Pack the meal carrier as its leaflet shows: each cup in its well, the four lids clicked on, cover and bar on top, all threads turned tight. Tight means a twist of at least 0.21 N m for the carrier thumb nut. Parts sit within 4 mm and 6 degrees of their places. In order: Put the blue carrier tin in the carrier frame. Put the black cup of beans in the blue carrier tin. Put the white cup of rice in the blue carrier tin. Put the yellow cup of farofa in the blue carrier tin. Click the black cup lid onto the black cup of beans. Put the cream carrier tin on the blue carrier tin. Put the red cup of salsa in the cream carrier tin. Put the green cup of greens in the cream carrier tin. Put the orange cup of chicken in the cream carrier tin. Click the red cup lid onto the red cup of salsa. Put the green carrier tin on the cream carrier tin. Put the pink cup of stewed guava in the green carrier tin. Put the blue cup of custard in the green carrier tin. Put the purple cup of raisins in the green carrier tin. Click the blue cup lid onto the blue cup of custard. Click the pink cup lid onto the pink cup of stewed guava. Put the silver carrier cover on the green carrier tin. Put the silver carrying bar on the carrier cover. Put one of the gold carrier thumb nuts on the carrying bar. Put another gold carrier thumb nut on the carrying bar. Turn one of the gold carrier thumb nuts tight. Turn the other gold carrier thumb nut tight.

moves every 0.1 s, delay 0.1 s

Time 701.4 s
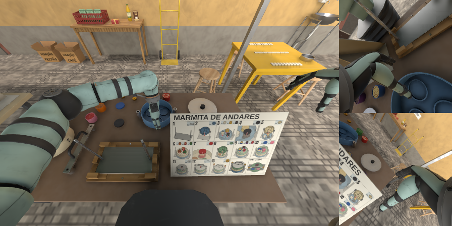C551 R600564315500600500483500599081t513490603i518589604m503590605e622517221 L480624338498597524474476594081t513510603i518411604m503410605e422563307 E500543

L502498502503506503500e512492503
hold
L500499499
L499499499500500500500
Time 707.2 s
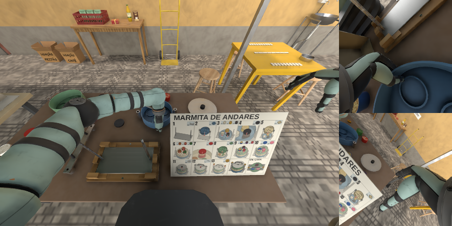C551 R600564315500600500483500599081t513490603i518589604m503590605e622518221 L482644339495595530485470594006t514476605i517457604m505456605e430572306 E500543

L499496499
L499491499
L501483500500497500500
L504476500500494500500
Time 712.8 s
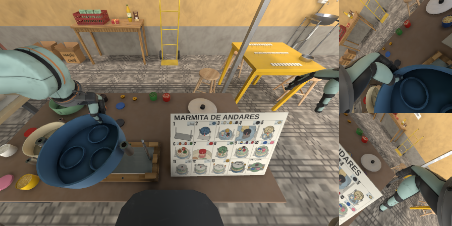C551 R600564316500600500483500599081t513490603i518589604m503590605e622518222 L441581308501596472506472404000t513470604i517460604m504459604e379513261 E500543

L500498499499500499500t502476489
hold
hold
hold
hold
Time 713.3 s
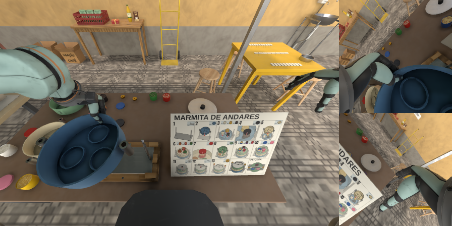C551 R600564316500600500483500599081t513490603i518589604m503590605e622518222 L442581308502596471506471404000t513470604i517460604m504459604e379514261 E500543

hold
L499497498
hold
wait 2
L501499501499499500500
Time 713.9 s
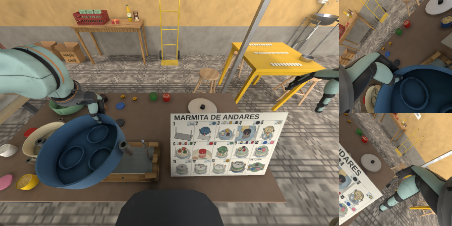C551 R600564316500600500483500599081t513490603i518589604m503590605e622518222 L441581308502596471506471404000t513470604i517460604m504459604e379514261 E500543

L502499504
L503500509499499501500e509493510
L504501513498498502500e513492515
L506502517498497501500e515493518
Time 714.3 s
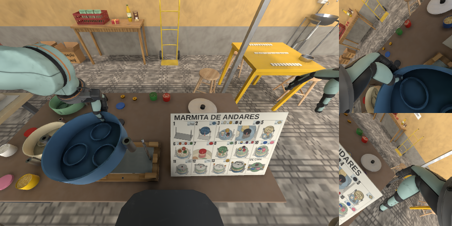C551 R600564316500600500483500599081t513490603i518589604m503590605e622518222 L443582311501596470508470405000t513470604i517460604m504459604e381512263 E500543

L506502519498497501500
L504503515498497501500t501476490i499517490
L503505509499498501500
L501504504
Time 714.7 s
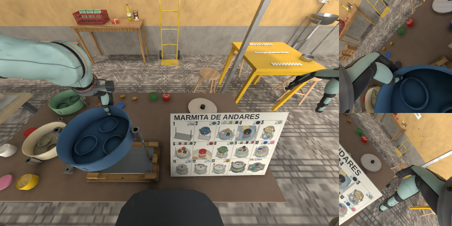C551 R600564315500600500483500599081t513490603i518589604m503590605e622518221 L445584318501595468512468406000t513470604i517460604m504459604e387510270 E500543

L500503501
L500501499
hold
hold
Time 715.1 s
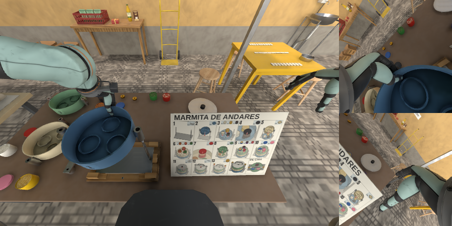C551 R600564315500600500483500599081t513490603i518589604m503590605e622518221 L445586319501595469513469406000t512470604i517460604m504459604e389510272 E500543

L499499499
L499500499
L500502499
L500505499500501500500
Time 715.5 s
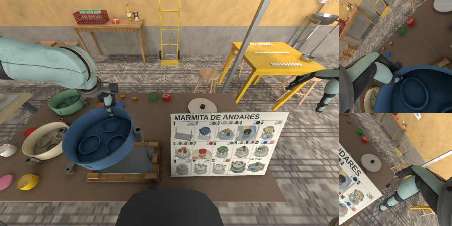C551 R600564315500600500483500599081t513490603i518589604m503590605e622518221 L445586319501595469513469406000t512470604i517460604m504459604e389510273 E500543

L499507498
L499508498
L500506499
L500504499
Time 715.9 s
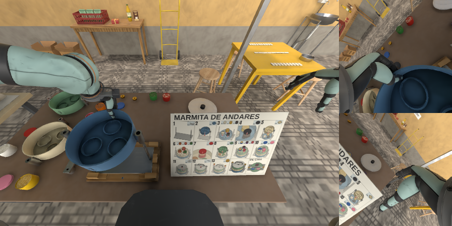C551 R600564315500600500483500599081t513490603i518589604m503590605e622518221 L445590319500595469512469406000t512470604i517460604m504459604e389512274 E500543

hold
L499499499
hold
hold
L500499499
